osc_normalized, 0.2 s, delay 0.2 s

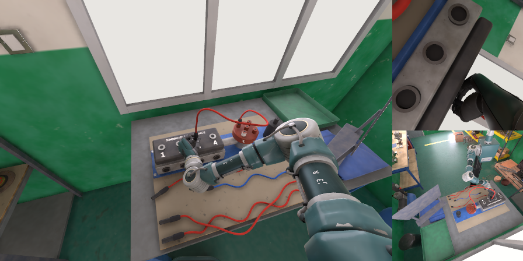R 570 0 143, 87 -46 -18, 47 88 2, 11, tips 11 32 124, 22 57 125, 5 60 126, -10 43 57, -22 42 51. Base. Camera 128 -3 681, 68 0 -74, -1 -100 0

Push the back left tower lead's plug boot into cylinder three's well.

[-0.001, 0.003, -0.004, 0.000, 0.005, 0.000, 1.00, 0.000, 0.000, 0.000, 0.000, 0.000, 0.000, 0.000, 0.000, 0.000, 0.000, 0.000, 0.000, 0.000, 0.000, 0.000, 0.000, 0.000, 0.000]
